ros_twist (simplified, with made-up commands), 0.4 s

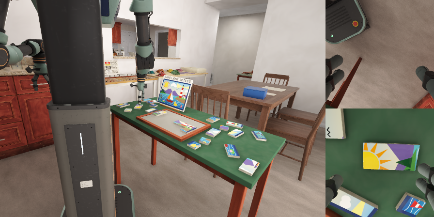R 460 -292 58, -1 0 -100, 97 -24 -1, 106, tips 0 -62 146, 12 61 146, -12 61 147. L 291 276 185, 0 0 -100, 47 88 0, 103, tips 0 61 145, 12 -59 147, -12 -59 147. Base. Camera -786 -153 422, 92 -23 -32, -23 -97 5

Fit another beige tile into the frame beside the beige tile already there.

right_twist: {linear: {x: 0.044, y: 0.029, z: -0.016}, angular: {x: -0.01, y: 0.00, z: -0.19}}
right_gripper: {position: 0.106}
right_thumb: {thumb_x: 0.000, thumb_y: 0.000, thumb_z: 0.000}
right_index: {index_x: 0.000, index_y: 0.000, index_z: 0.000}
right_middle: {middle_x: 0.000, middle_y: 0.000, middle_z: 0.000}
left_twist: {linear: {x: -0.001, y: 0.001, z: 0.000}, angular: {x: 0.00, y: 0.00, z: 0.00}}
left_gripper: {position: 0.104}
left_thumb: {thumb_x: 0.000, thumb_y: 0.000, thumb_z: 0.000}
left_index: {index_x: 0.000, index_y: 0.000, index_z: 0.000}
left_middle: {middle_x: 0.000, middle_y: 0.000, middle_z: 0.000}
cmd_vel: {linear: {x: 0.000, y: 0.000}, angular: {z: 0.000}}
